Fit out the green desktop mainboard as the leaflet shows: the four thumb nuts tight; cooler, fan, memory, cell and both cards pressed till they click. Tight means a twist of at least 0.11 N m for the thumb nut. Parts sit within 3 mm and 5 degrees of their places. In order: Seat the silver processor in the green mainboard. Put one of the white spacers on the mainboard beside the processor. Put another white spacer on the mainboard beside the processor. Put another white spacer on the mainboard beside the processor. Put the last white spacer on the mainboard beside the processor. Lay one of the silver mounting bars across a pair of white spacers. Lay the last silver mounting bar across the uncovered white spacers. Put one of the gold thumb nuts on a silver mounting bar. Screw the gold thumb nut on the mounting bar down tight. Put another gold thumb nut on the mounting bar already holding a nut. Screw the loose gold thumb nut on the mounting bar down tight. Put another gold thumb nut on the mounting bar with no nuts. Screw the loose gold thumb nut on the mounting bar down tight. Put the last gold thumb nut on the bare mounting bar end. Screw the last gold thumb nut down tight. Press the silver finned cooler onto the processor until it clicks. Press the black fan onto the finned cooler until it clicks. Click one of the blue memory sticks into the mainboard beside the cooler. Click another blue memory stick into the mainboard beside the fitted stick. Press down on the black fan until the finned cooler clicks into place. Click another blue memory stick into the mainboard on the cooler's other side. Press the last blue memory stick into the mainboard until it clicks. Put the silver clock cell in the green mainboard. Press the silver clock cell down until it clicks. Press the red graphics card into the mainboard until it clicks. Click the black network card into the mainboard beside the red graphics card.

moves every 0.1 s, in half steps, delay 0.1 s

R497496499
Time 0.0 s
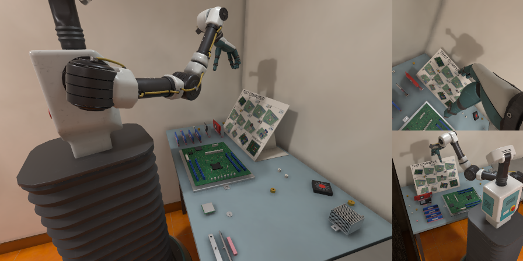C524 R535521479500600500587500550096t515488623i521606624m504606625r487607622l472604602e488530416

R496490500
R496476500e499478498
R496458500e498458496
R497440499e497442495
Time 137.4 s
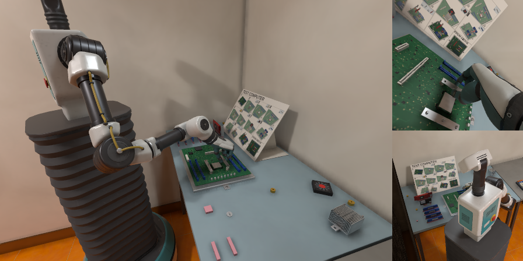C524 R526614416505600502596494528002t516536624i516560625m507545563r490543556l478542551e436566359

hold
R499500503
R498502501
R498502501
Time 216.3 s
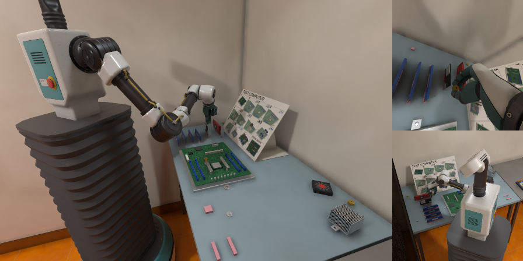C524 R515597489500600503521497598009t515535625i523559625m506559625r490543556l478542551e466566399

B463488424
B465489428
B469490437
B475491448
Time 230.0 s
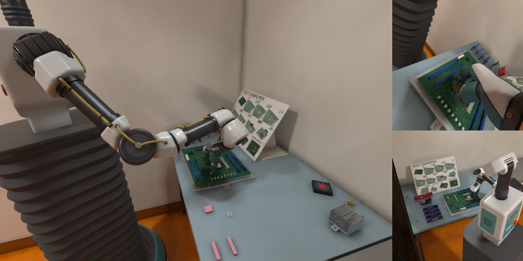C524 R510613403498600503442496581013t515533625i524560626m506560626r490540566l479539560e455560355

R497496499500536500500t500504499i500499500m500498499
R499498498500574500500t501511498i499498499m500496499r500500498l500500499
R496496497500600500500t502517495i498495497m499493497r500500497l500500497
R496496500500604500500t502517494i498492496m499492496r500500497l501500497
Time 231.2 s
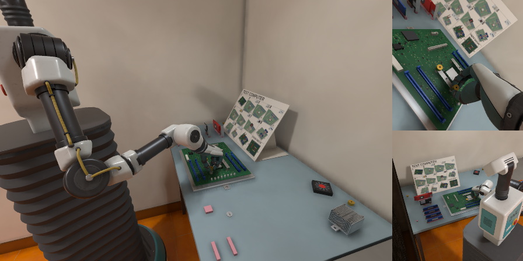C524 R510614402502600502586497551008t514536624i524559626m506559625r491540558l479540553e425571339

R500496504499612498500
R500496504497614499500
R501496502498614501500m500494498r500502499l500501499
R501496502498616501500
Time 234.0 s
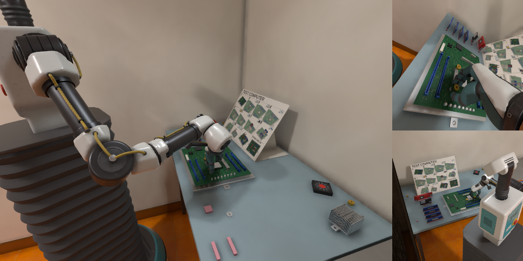C524 R510614402501600502487498599021t515529625i524565625m506565625r490540566l479539560e445560337

R498494505502408504500
R496494506502448504500
hold
hold
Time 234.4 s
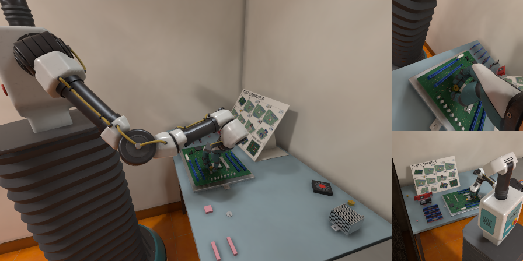C524 R510614403498600503441496581021t515529625i524565625m506565625r490540566l479539560e455560355

hold
hold
R498496501t500506500i500495500m501495500
R497496499500502500500
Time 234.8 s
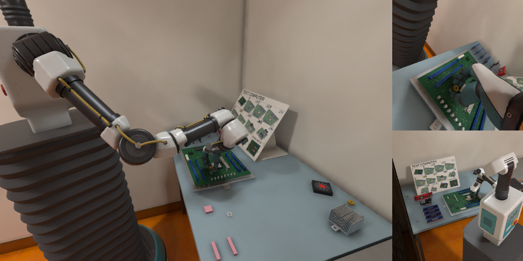C524 R510614403498600503441496581021t515529625i524564625m506564625r490540566l479539560e455560356

R497496499500504500500t500506500i500494500m500494500
R497496499500514500500t500501500i500494500m500494500
R497498499499548498500m500499499
R497498499499584498500t501509498i499497499m500497498r500500499l500500499
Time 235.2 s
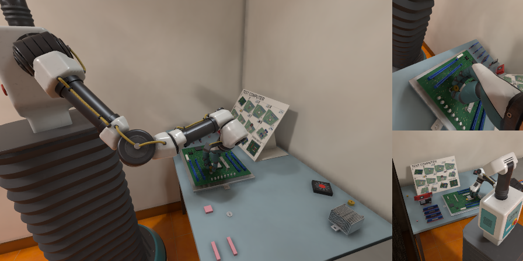C524 R510613403498600503447496584012t515532625i524558626m507559627r490540566l479539560e454560354

R496498497500602500500t502515495i498496497m499495497r500500497l501500497
R497496499502604499500t502518493i498493496m499492496
R498496501502600499500t503516494m499491496r500500497l501501497
R497496504502596499500t502514495i498491497r500500497l501500497
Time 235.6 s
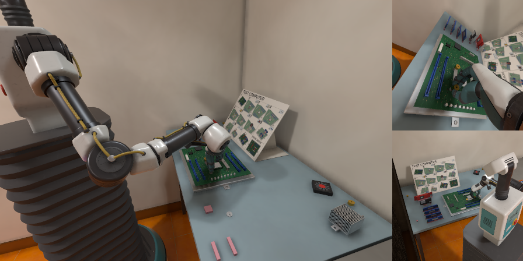C524 R510614402500600503509497600008t515536624i524559625m506560625r490540563l479539557e444560336

R497494504502594499500r500500497l500500498
R497494504499596498500r500500497l500500498
R499496503499598498500
R499496503499604498500r500501497l500501498
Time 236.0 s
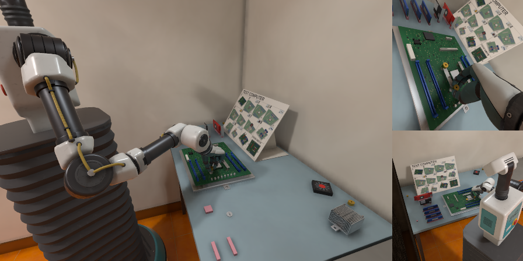C524 R510614402502600503568497574008t515536624i524559625m506559625r490540560l479539554e431565333

R499496503499606498500
R499494503499610498500
R501494502497612499500t501514495m500493497r499501498l500501499
R501496502498614501500
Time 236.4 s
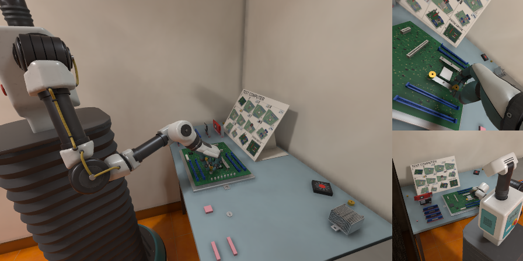C524 R510614403504600502599496511008t515536624i524559625m505558625r490541557l479540552e418577352

R501496502498614501500
R501494502497612499500t501515495r500502499l500501499
R500494500497614499500
R500494500498616501500
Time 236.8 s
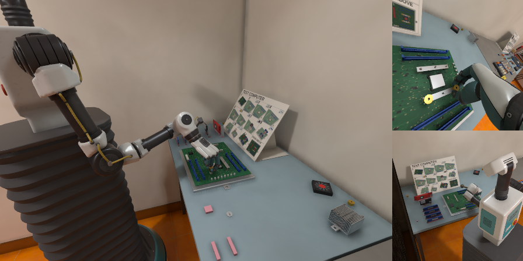C524 R510614403503600499579497439008t515535624i524558625m506558625r490543556l478542551e419580376

R500494500498608501500t501512496i499493498m500495498
R500494500498572501500t500505498i500498499m500498499
R497494499498526501500t500499500i500501500m500501500r500499500
R496496497500466500500t501497500i500504500m500503500
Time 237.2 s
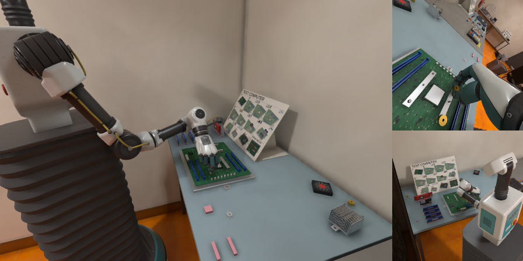C524 R510614403501600497530496405010t513534624i524558625m506559625r490543556l478542551e431574390

R496496497500420500500t501496500i500506500m500505500
R495498498500392500500
R496496500500384500500
R497498499502384499500r500500501l500499501
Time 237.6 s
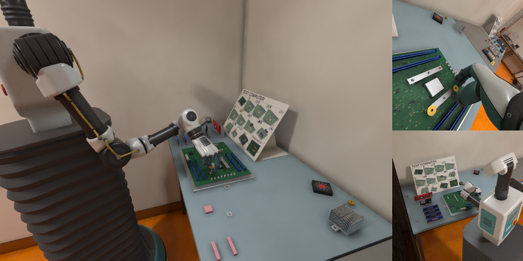C524 R510614403502600497573497432019t514530624i524564625m506563625r490542556l478542551e423578383

R498498501502384499500r500499504l501498503
R498498501502384499500l501498506
R498496501502382499500m501501500r500499506l500500504
R498496501502388499500t501500500l500500502
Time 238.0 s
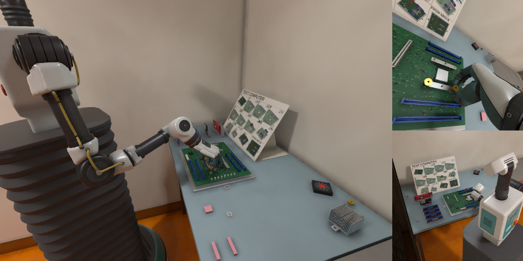C524 R510614402503600499600497502020t514529624i524564625m506564625r490541560l479540555e417580362

R498496501502390499500r500500503l500500502
R496496502502396499500r500500502
R498496501503400501500r500500502
R499496503503402501500r500500502l500500501
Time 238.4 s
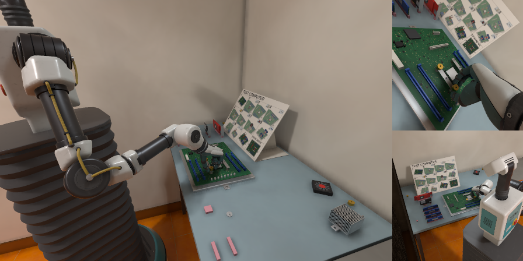C524 R510614402503600501573497568020t515529624i524564625m507565625r490541564l478540558e426570339

R501496502503404501500
R501496502503404501500r500499501l501500501
R501496502501402502500
R500494504501398502500
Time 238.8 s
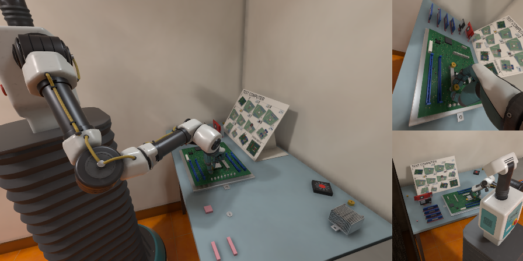C524 R510614402501600502518497598020t515529624i524564625m507565625r490540566l479540559e439561332

R500494504503394501500l500499501
R500494504503390501500
R497494504502414504500
R495494504502454504500
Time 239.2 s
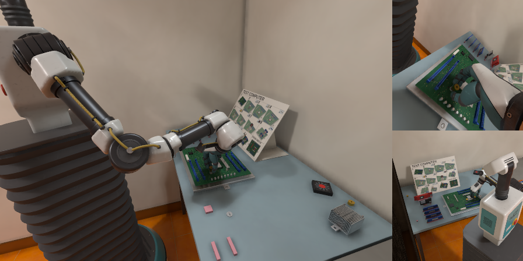C524 R510614402499600503450497587020t515529624i524564625m507565625r490540566l479539560e451560348

hold
hold
hold
hold
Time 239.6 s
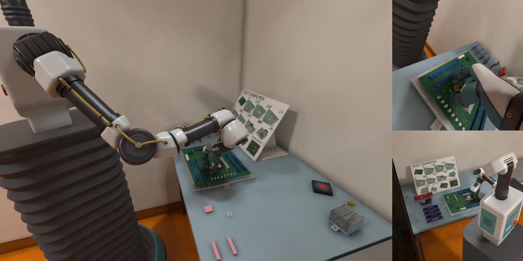C524 R510614402498600503441496580020t515529624i524564625m507565625r490540566l479539560e455560355

R499496503499502498500t500502500i500499500m500497500
Rt500504500i500496500m500495500
R498496501500504500500t500504500m500495500
R497496499500514500500t500504500i500496500m500495500
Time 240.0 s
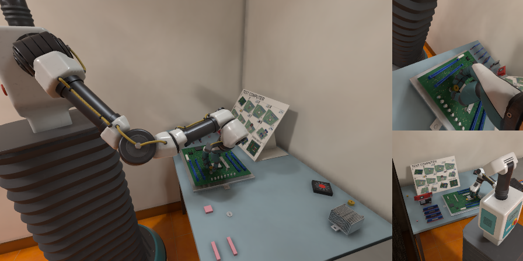C524 R510614403498600503441497581015t515532624i524562625m507561625r490540566l479539560e455560355

R497498499500548500500t500499500i500496500m500499500
R497498499500584500500i500496500
R495498498500602500500t500504499i499499500m500497499
R496496500500602500500t501511497i498497498m499494497r500501498l500501498
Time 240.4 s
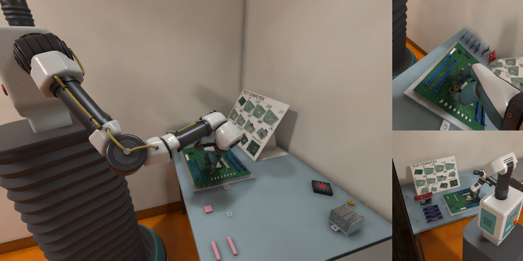C524 R510614402499600503475497597013t515532624i525559626m507560626r490540566l479539560e450560346

R496496502502600499500t501516495i498494497m499491496r500500497l501500497
R497496504501598497500i499492497m499490496r500500497l501501497
R497496504501596497500r500500497l501501497
R497496504501598497500r500500497
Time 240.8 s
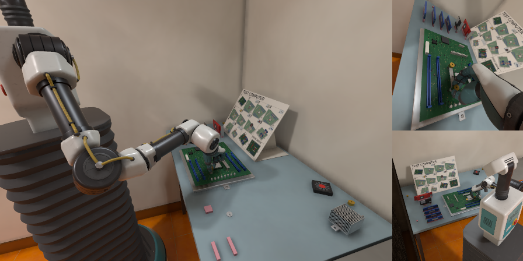C524 R510614402501600503540497592009t516536624i524559625m506559625r490540563l479540557e438561332

R499496503500600500500r500500497l500500498
R499496503500604500500m500492496r500500497l500500498
R499496503499606498500
R499496503497610499500i498494498r500501497l500501498
